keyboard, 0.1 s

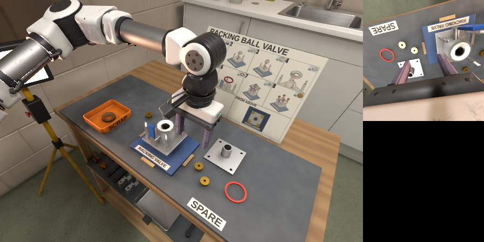R 46 374 340, -1 100 0, -81 -1 58, 69. Camera 504, 3 69 73, 100 -5 0

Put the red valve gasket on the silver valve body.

> d16 f9 s13
